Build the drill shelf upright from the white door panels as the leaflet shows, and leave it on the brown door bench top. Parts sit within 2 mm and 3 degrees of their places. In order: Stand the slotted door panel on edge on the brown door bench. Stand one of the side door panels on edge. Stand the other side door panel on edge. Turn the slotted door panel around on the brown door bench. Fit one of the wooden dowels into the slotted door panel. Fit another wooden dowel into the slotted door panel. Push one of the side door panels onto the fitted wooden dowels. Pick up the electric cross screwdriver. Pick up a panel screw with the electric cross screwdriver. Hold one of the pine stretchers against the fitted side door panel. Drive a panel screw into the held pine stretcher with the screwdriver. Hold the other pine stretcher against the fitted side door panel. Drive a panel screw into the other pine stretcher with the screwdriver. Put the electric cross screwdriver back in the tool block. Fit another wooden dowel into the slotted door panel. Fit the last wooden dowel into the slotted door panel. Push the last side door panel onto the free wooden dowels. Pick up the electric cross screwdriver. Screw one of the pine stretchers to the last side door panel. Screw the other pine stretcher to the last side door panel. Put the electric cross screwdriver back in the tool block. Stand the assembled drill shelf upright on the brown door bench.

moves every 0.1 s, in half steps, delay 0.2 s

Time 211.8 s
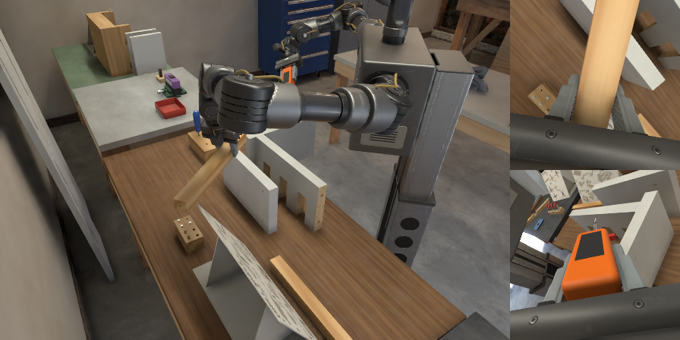C537 R533652605492535407414545524042e605602668 L478660488514594531591500459038e492581411

L531496620500536502500e481488628
L526498603500530502500
L518498572500522502500
L512498544500514502500
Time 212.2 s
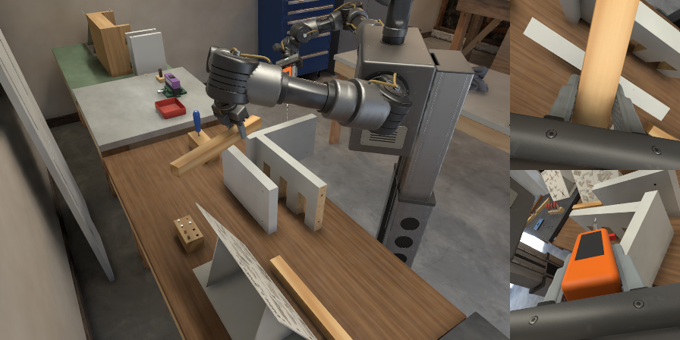C537 R533652605492535407414545524042e605603668 L485660515523594525576499435038e486579438

L505498517
hold
L500498498498500500500
hold
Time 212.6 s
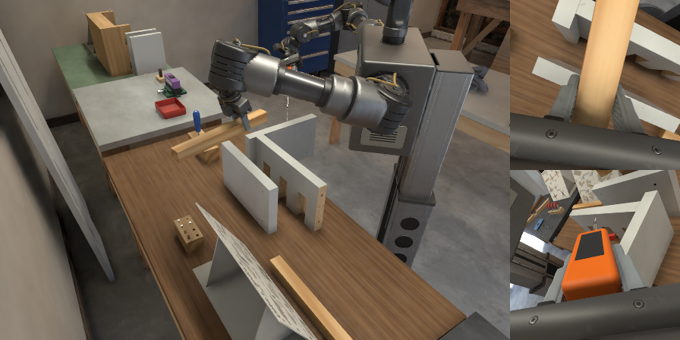C537 R533652605492535407414545524042e605603668 L488660526525594523568500427038e485578450

L500498500498500502500
hold
L500496498
hold
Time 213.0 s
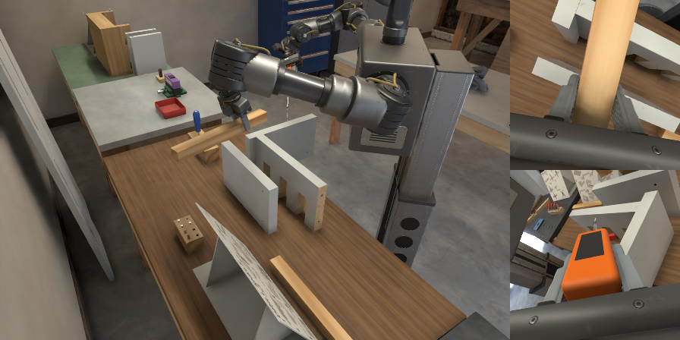C537 R533652605492535407414545524042e605603668 L488660526525594523568500427038e485578451

hold
R500498498 L500496498
hold
L502496498
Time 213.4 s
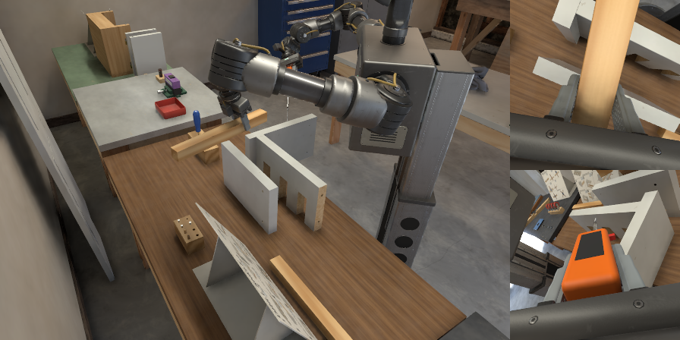C537 R533652605492535407414545524042e605603668 L488660526525594523568500427038e485578451

hold
hold
L500498498
B500500501
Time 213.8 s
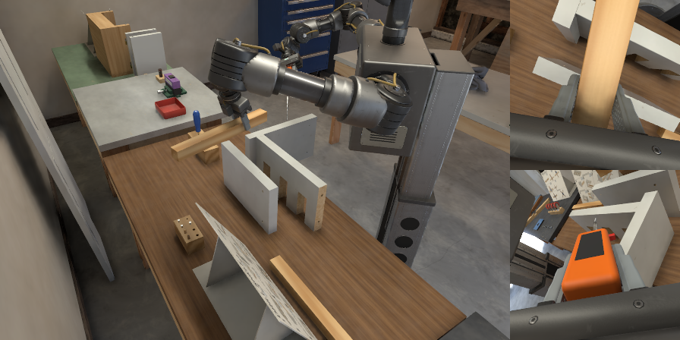C537 R533652605492535407414545524042e605603668 L488660526525594523568500427038e485578450

B500500506
B500500512
B500500519
B500500526
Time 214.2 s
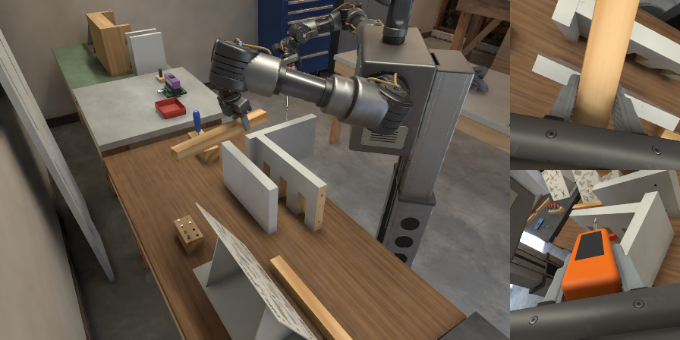C537 R532652604493535407414545524042e604603668 L488660525525594523569500427038e486578450

R499496496 L499498496 B500500532
B500500538
B500500542
L502498498 B500500548
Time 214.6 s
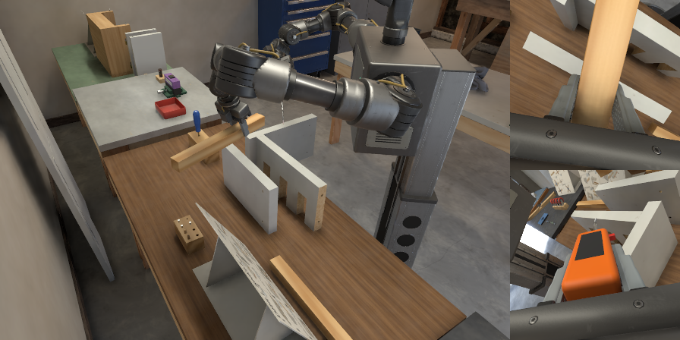C537 R525652598500535406412545517042e591603667 L486660516523594525574500433038e490578441

R502498498 B500500554
L501498496 B500500558
B500500562
B500500567
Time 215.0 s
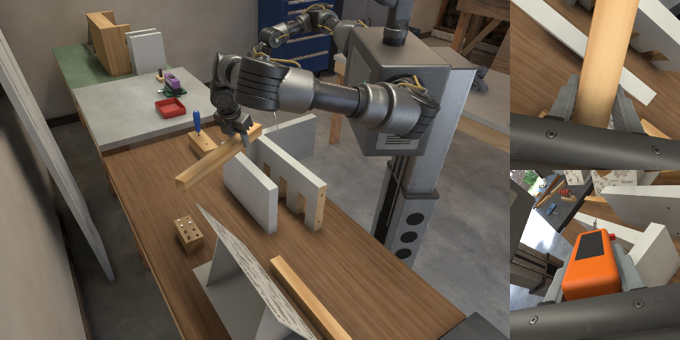C537 R510652583515535408411545502042e568603663 L486660495518594528584500446038e501578424

R502498498 B500500571
B500500573
B500500577
B500500578
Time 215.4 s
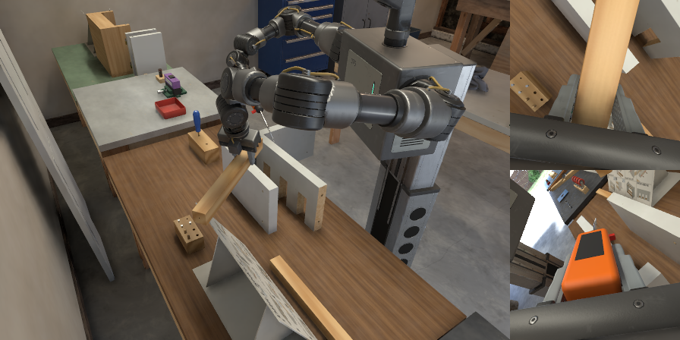C537 R498652564532535412412545486042e537603652 L490660473513594531593500462038e520578404

B499500581
B499500583
B500500584
B500500583
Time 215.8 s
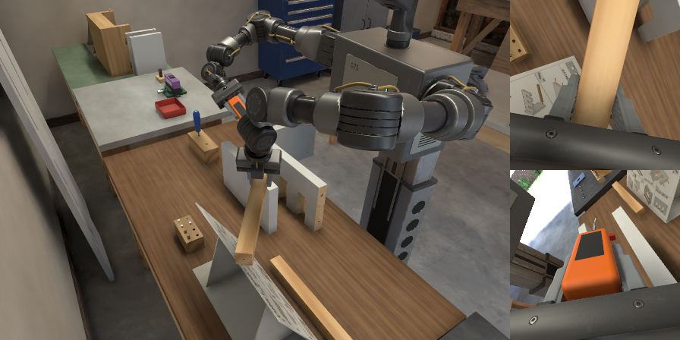C537 R487652531555535424419545462042e504603630 L504660443504594534599500489038e547578385

R500498500 L502498498 B500500585
B500500584
B500500583
B500500579
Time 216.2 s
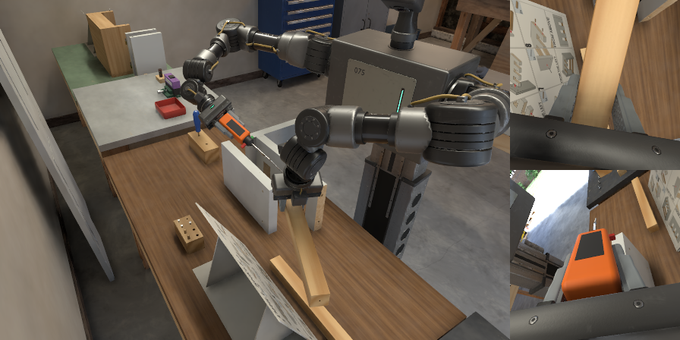C537 R484652499572535440431545443042e476603600 L524660418495594533599500515038e580578374

B500500579
B500500577
B500500573
B500500568
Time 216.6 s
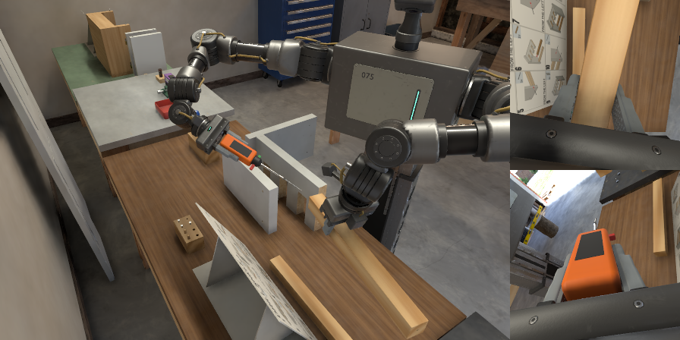C537 R490652469585535460447545428042e457603564 L548660399487594531592500538038e614578371

B500500565
B500500562
L500496502 B500500556
B500500551
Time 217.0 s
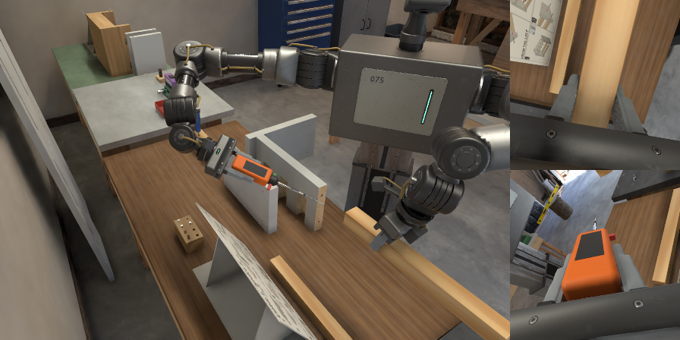C537 R500652445591535478463545418042e448603530 L572660389481594528582500557038e643578375

R499498504 L498498502 B500500546
B500500541
B500500534
B500500529
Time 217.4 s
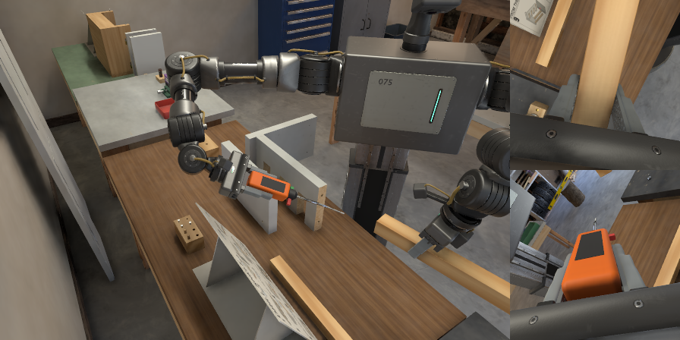C537 R511652429593535493476545414042e446603503 L590660385477594525573500569038e664578382

B500500523
B500500517
R498498502 L498496500 B500500511
hold
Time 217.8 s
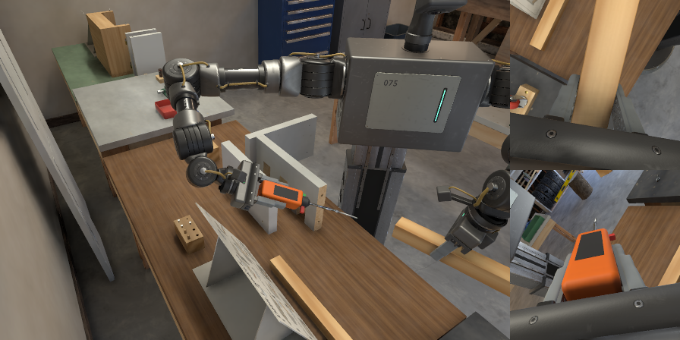C537 R517652421594535500484545412042e447603489 L600660384475594523567500575038e674578388

L498498502 B496500500
R498498502 B491500499
B485500499
B478500500
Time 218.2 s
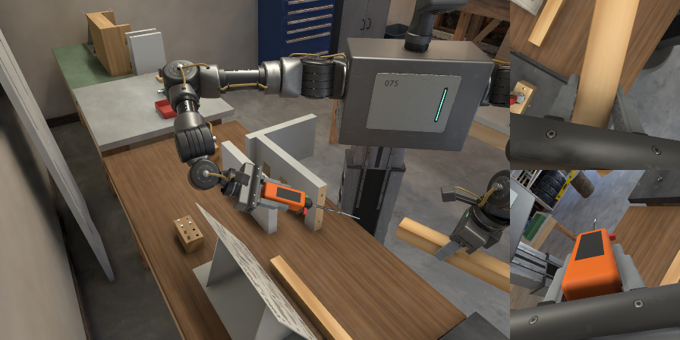C537 R518652421594535502485545412042e448603486 L601660384475594523566500575038e677578390

B472500500
B466500500
B460500500
B455500500
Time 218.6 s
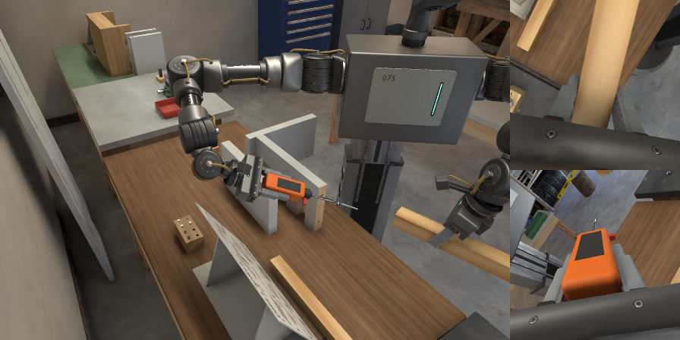C537 R520652432594535501485545412042e449603496 L602660395475594522566500575038e678578399

B450500499
B446500499
B441500500
B437500500
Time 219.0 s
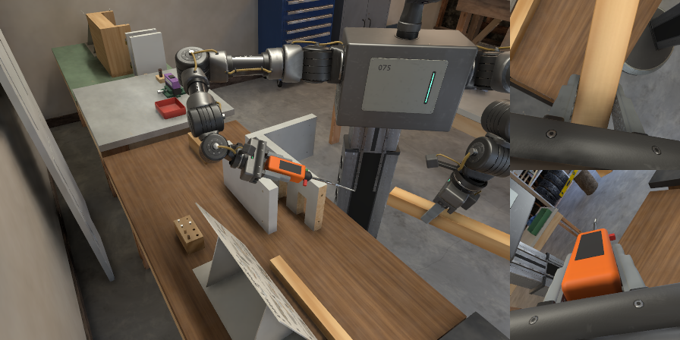C537 R522652452594535501484545412042e452603515 L605660415475594522566500575038e680578418

B435500499
B432500499
B431500499
B430500499
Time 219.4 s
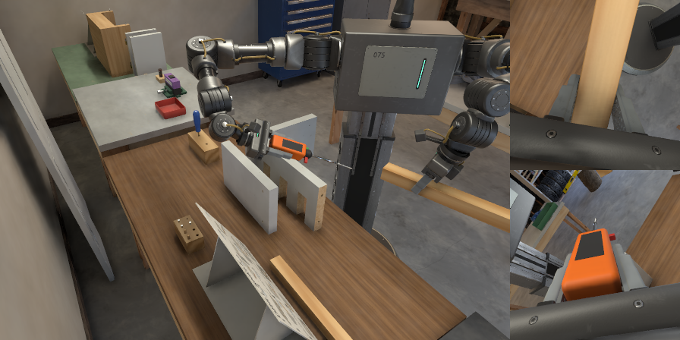C537 R526652481594535501484545412042e455603543 L609660443475594522566500575038e684578445

B428500499
B428500499
B428500499
B430500499
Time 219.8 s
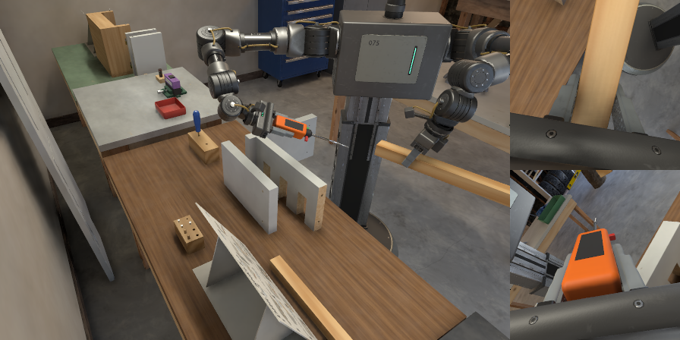C537 R530652512594535501484545412042e460603574 L613660474475594523566500575038e688578475

B431500499
B433500499
L502498498 B435500499
B438500500
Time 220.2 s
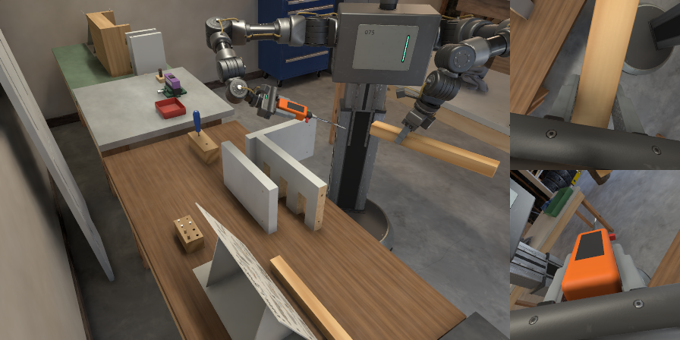C537 R534652543594535501484545412042e464603605 L617660505475594522566500575038e692578506

B443500500
B447500499
B451500499
B456500500
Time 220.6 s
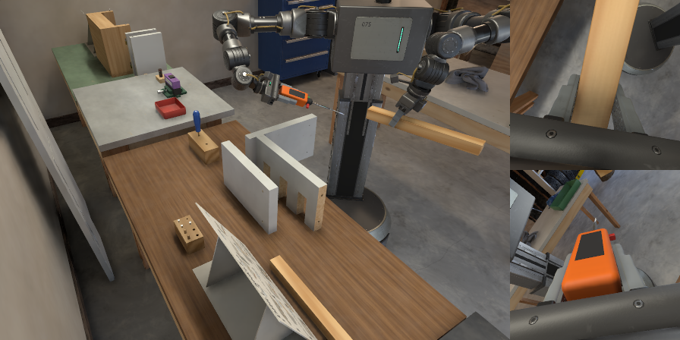C537 R538652570594535500484544412042e468603633 L621659532475594522567500575038e696578533

B463500500
B467500499
B473500499
B479500500
